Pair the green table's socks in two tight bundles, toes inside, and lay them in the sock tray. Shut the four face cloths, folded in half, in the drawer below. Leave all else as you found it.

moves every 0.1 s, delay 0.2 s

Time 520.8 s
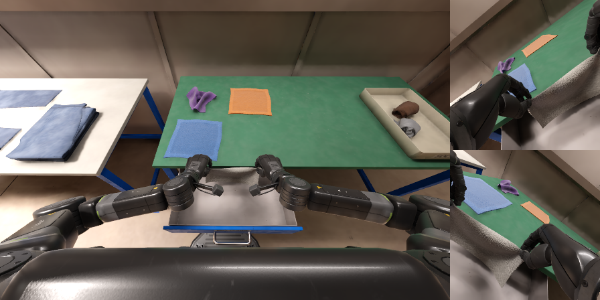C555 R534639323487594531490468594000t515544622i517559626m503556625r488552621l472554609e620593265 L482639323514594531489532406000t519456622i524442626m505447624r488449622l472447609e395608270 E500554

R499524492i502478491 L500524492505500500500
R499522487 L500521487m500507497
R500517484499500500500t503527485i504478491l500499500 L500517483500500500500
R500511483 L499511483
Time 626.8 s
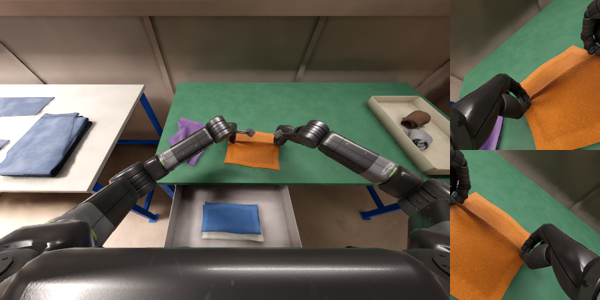C555 R560639356489599502494497600000t516543622i516559625m504557625r488552622l473554610e619587271 L510638360512599501482503402000t517456622i518440625m504442625r487447622l472446609e432606295 E500554

R499480499 L499480498m500510496
R499482499 L499482498r500501500
R498485499 L499486498m501511495l500501500
R499490498 L499491498i497521491
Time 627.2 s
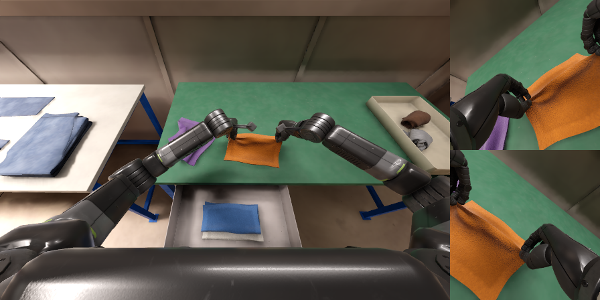C555 R560631356489599502494497600000t516543622i516559625m504557625r488552622l473554610e620585272 L510631360512599501482503402000t519456622i522441626m504442625r487448622l472446609e432604297 E500554

R499495499500499500500 L499494499500499500500t500473485
hold
hold
Lt502473486
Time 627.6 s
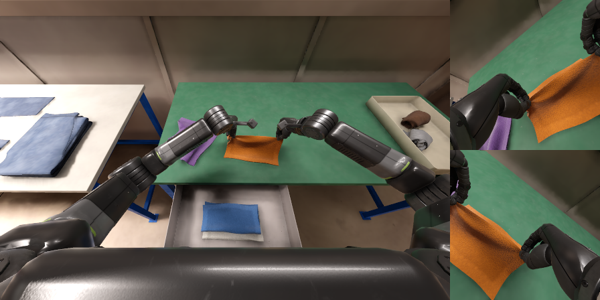C555 R560628356489599502493497600000t516543622i516559625m504557625r488552622l473554610e621583273 L510628359512599500482503402000t518456622i517441626m505443625r487448622l472447609e432603298 E500554

hold
R499497499 L499498499
R499490499 L499491498r500501500
R498481498 L498482498t502473485
R497470497 L497471496e498489509
R496464496 L496465494501499500500e497487510
